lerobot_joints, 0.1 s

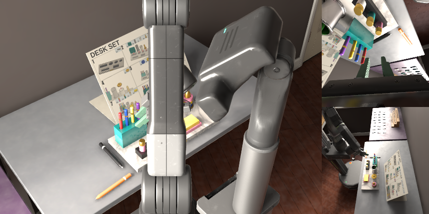R joints 40 32 106 52 49 46, 404 -165 986, 45 40 -80, -79 60 -15, 29. Torso joints 528. Base. Camera -417 381 1926, 59 -45 -67, -62 -78 -2
{"j1.pos": 39.7, "j2.pos": 31.8, "j3.pos": 106.4, "j4.pos": 52.3, "j5.pos": 49.1, "j6.pos": 46.5, "grip.pos": 26, "t1.pos": 527.7, "forward.pos": 0.0, "left.pos": 0.0, "turn_left.pos": 0.0}

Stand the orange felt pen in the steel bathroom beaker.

{"j1.pos": 31.2, "j2.pos": 32.9, "j3.pos": 109.2, "j4.pos": 43.7, "j5.pos": 46.0, "j6.pos": 44.8, "grip.pos": 26, "t1.pos": 527.7, "forward.pos": 0.1, "left.pos": -0.1, "turn_left.pos": 0.0}
